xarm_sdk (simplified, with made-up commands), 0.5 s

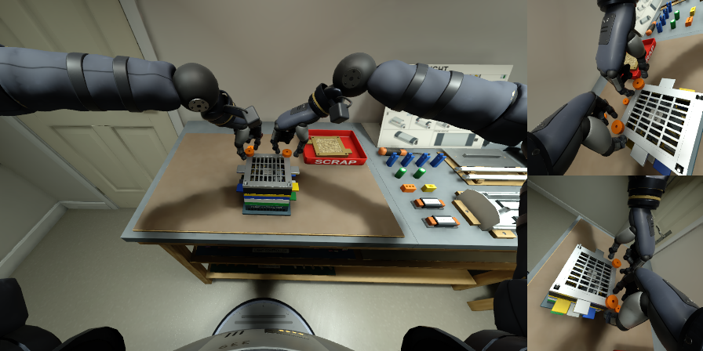R 503 -66 152, 0 0 -100, 27 96 0, 21, tips 15 22 125, 15 73 126, 6 43 74, -10 40 66, -22 39 59. L 507 37 151, 0 1 -100, -80 60 0, 22, tips 15 -21 124, 16 -72 126, 6 -43 74, -10 -40 66, -21 -39 60. Base. Head 0 48. Camera 129 -1 467, 67 0 -74, 0 -100 0
right.set_servo_cartesian([503.0, -65.5, 151.8, 180.0, -0.1, 164.2])
right.set_gripper_position(189)
right.move_thumb(14.5, 21.6, 124.6)
right.move_index(14.9, 72.7, 125.7)
right.move_middle(6.1, 43.1, 73.7)
right.move_ring(-9.9, 40.2, 65.7)
right.move_little(-21.6, 39.3, 59.4)
left.set_servo_cartesian([506.8, 37.2, 151.0, 179.8, 0.2, -126.6])
left.set_gripper_position(191)
left.move_thumb(15.5, -21.3, 124.1)
left.move_index(15.6, -72.4, 125.6)
left.move_middle(6.0, -43.3, 73.7)
left.move_ring(-10.1, -40.3, 66.0)
left.move_little(-21.3, -38.9, 59.5)
base.move(0.0, 0.0, 0.0)
head.move(-0.1, 48.0)

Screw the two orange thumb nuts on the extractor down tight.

right.set_servo_cartesian([503.5, -65.3, 151.2, 179.8, 0.2, 221.7])
right.move_thumb(14.2, 21.0, 124.8)
right.move_index(14.8, 72.3, 125.6)
right.move_middle(6.0, 43.3, 74.0)
right.move_ring(-9.9, 40.3, 65.3)
right.move_little(-20.8, 38.8, 59.5)
left.set_servo_cartesian([507.1, 36.8, 151.2, 179.8, 0.0, -69.0])
left.set_gripper_position(189)
left.move_thumb(15.3, -21.4, 124.1)
left.move_index(15.4, -71.2, 125.6)
left.move_middle(5.7, -43.5, 73.8)
left.move_ring(-10.1, -40.8, 65.6)
left.move_little(-21.0, -38.9, 59.6)
